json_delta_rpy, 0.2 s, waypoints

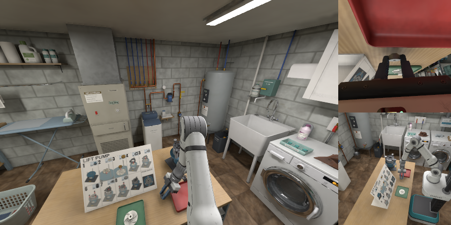R 450 16 29, -11 64 -76, -98 -18 -1, 24. Base. Camera 12 121 780, 87 -29 -39, -32 -95 0

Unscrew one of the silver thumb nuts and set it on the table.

{"arm": {"position": {"x": 0.4, "y": -1.2, "z": -4.4}, "rotation": {"roll": 7.9, "pitch": 1.6, "yaw": 0.1}, "grip": 0.00}, "base": {"forward": 0.0, "left": 0.1, "turn_left": 0.0}}
